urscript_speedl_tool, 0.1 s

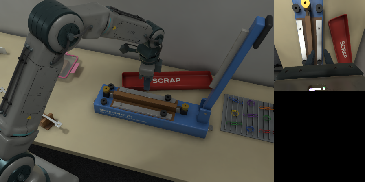R 55 822 767, 1 100 0, 19 0 98, 31. Base. Camera 951, 1 75 66, 100 -2 0

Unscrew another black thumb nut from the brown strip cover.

speedl(in_tool([-0.065, 0.013, 0.000, -0.01, 0.04, 2.03]), a=5)
rq_move(184)
set_base([0.000, 0.000, 0.00])
